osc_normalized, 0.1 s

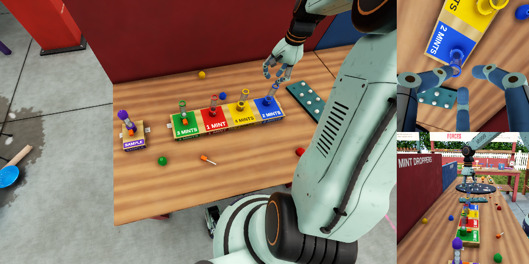R 450 -212 190, 0 0 -100, 100 -2 0, 31, tips 0 -24 147, 20 11 147, -20 12 146. Base. Head -14 62. Camera 34 195 685, 45 -11 -88, -24 -97 0

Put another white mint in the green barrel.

[0.001, -0.174, -0.043, 0.000, 0.000, 0.000, 0.57, 0.000, 0.000, 0.000, 0.000, 0.000, 0.000, 0.000, 0.000, 0.000, 0.000, 0.000, 0.000, 0.000, 0.000]
